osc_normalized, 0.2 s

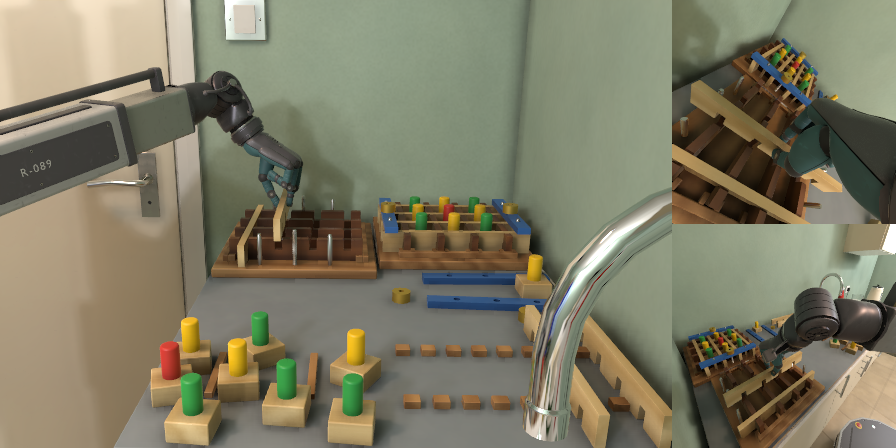R 614 350 1028, 0 -1 -100, 96 -28 0, 0, tips 16 37 122, 17 59 122, 7 32 70, -7 29 64, -17 31 57. Base. Camera 395 -814 1338, 26 92 -29, 96 -27 1

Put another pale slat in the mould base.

[0.000, -0.005, -0.028, -0.004, 0.014, -0.014, 1.00, 0.000, 0.000, 0.000, 0.000, 0.000, 0.000, 0.000, 0.000, 0.000, 0.000, 0.000, 0.000, 0.000, 0.000, 0.000, 0.000, 0.000, 0.000]
